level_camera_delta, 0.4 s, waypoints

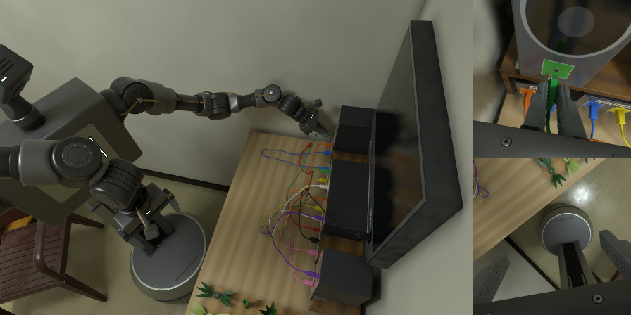R -279 617 259, 0 100 0, -66 0 -75, 110. L 262 921 766, 73 65 -22, -29 0 -96, 13. Base. Camera 1084, -11 80 59, 99 13 0

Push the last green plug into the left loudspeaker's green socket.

R500500500 L501500498500500500487 B500500500
